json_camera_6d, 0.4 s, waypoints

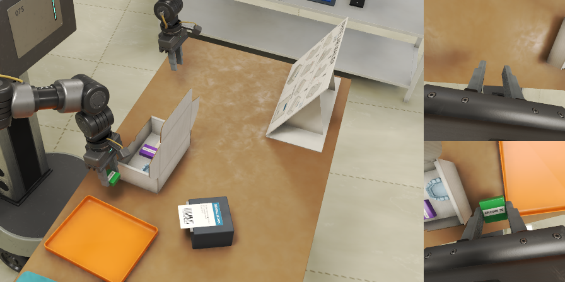R -282 97 1463, 5 73 68, -40 64 -66, 39. L -117 -259 1776, 8 75 66, -44 62 -65, 30. Base. Camera 2067, 7 -70 -71
{"right": {"position": [-0.282, 0.097, 1.463], "rotation": [0.915, 0.239, -0.325, -0.401, 0.638, -0.658], "gripper": 0.039}, "left": {"position": [-0.117, -0.259, 1.776], "rotation": [0.896, 0.233, -0.377, -0.436, 0.619, -0.653], "gripper": 0.030}, "base": [0.000, 0.000, 0.000]}

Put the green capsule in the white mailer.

{"right": {"position": [-0.241, 0.029, 1.545], "rotation": [0.917, 0.240, -0.317, -0.396, 0.636, -0.662], "gripper": 0.036}, "left": {"position": [-0.117, -0.259, 1.776], "rotation": [0.896, 0.232, -0.377, -0.436, 0.619, -0.654], "gripper": 0.030}, "base": [0.000, 0.000, 0.000]}
